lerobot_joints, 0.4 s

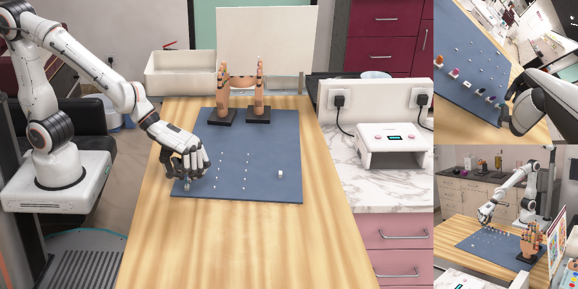R joints 22 -13 134 1 17 -27, 524 -177 40, 9 -22 -97, 99 -12 11, 4, tips 24 49 154, 25 85 157, 9 62 105, -14 57 94, -31 56 84. Torso joints 336. Base. Camera 714 -1308 823, -8 86 -50, 100 8 -2
{"j1.pos": 22.2, "j2.pos": -12.9, "j3.pos": 133.7, "j4.pos": 0.8, "j5.pos": 16.5, "j6.pos": -27.2, "grip.pos": 3, "thumb_x.pos": 24.4, "thumb_y.pos": 48.6, "thumb_z.pos": 154.4, "index_x.pos": 25.5, "index_y.pos": 85.1, "index_z.pos": 156.9, "middle_x.pos": 9.1, "middle_y.pos": 61.6, "middle_z.pos": 104.9, "ring_x.pos": -13.7, "ring_y.pos": 57.1, "ring_z.pos": 93.6, "little_x.pos": -30.6, "little_y.pos": 55.7, "little_z.pos": 84.4, "t1.pos": 335.6, "forward.pos": 0.0, "left.pos": 0.0, "turn_left.pos": 0.0}

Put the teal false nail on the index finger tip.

{"j1.pos": 22.2, "j2.pos": -12.7, "j3.pos": 134.1, "j4.pos": 1.2, "j5.pos": 15.6, "j6.pos": -27.1, "grip.pos": 3, "thumb_x.pos": 24.5, "thumb_y.pos": 48.3, "thumb_z.pos": 154.5, "index_x.pos": 25.4, "index_y.pos": 85.2, "index_z.pos": 156.9, "middle_x.pos": 8.9, "middle_y.pos": 61.9, "middle_z.pos": 104.5, "ring_x.pos": -13.7, "ring_y.pos": 57.1, "ring_z.pos": 93.7, "little_x.pos": -30.1, "little_y.pos": 55.3, "little_z.pos": 84.1, "t1.pos": 335.6, "forward.pos": 0.1, "left.pos": 0.1, "turn_left.pos": 0.0}
